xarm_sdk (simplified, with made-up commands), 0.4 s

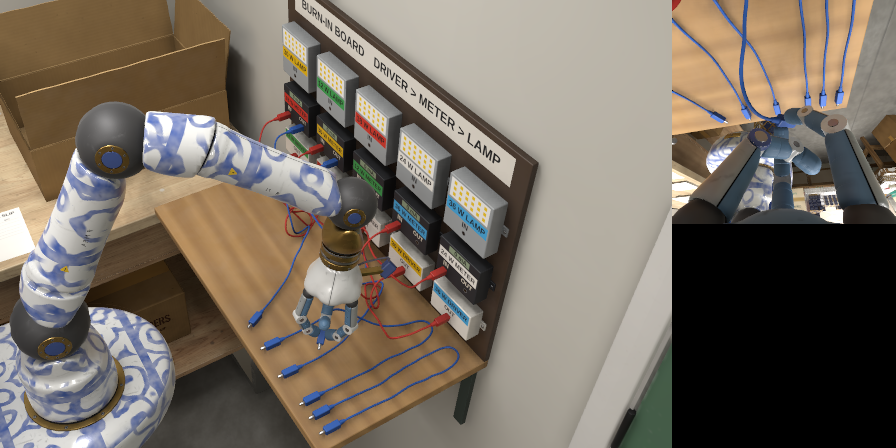R 427 -176 102, -18 -1 -98, -63 -77 13, 18, tips 0 28 100, 11 2 144, -11 2 144. Base. Camera 25 -831 1053, 40 61 -68, 85 -53 2
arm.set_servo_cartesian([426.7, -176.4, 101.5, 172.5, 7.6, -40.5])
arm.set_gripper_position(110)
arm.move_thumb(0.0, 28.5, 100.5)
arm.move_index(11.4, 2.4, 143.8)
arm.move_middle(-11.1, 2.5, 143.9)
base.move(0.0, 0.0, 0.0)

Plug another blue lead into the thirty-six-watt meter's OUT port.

arm.set_servo_cartesian([473.5, -161.0, 143.3, 179.5, -4.3, 6.3])
arm.set_gripper_position(20)
arm.move_thumb(0.0, 28.4, 100.6)
arm.move_index(-3.1, 0.5, 136.5)
arm.move_middle(3.1, 0.5, 136.5)
